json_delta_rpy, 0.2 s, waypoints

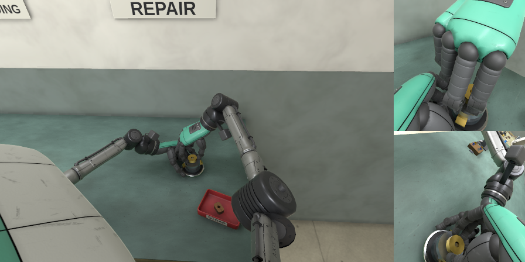R 611 -91 63, 0 0 -100, -21 98 0, 26, tips 15 25 125, 24 67 125, 6 66 125, -10 40 66, -22 39 60. L 614 -80 13, -37 -60 -71, -85 53 0, 46, tips 16 -8 125, 15 -94 126, 6 -45 63, -10 -43 56, -22 -41 51. Base. Camera 41 -168 687, 75 8 -66, 8 -100 -2

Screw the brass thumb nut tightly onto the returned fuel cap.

{"right": {"position": {"x": 0.5, "y": -1.6, "z": -0.4}, "rotation": {"roll": -0.5, "pitch": -0.1, "yaw": -10.5}, "grip": 0.10, "thumb": {"thumb_x": 1.0, "thumb_y": 16.2, "thumb_z": -4.5}, "index": {"index_x": -1.0, "index_y": -6.5, "index_z": -1.4}, "middle": {"middle_x": 0.0, "middle_y": -5.5, "middle_z": -1.9}, "ring": {"ring_x": 0.0, "ring_y": 0.0, "ring_z": -3.0}, "little": {"little_x": 1.0, "little_y": 0.0, "little_z": -3.0}}, "left": {"position": {"x": -0.2, "y": -0.5, "z": -0.7}, "rotation": {"roll": 0.2, "pitch": 0.0, "yaw": 0.0}, "grip": 0.32, "thumb": {"thumb_x": 0.2, "thumb_y": -24.8, "thumb_z": -3.0}, "index": {"index_x": 1.4, "index_y": 25.8, "index_z": 0.1}, "middle": {"middle_x": 0.0, "middle_y": 0.5, "middle_z": 0.6}, "ring": {"ring_x": -0.1, "ring_y": -0.3, "ring_z": -0.1}, "little": {"little_x": 0.4, "little_y": 0.0, "little_z": 0.0}}}
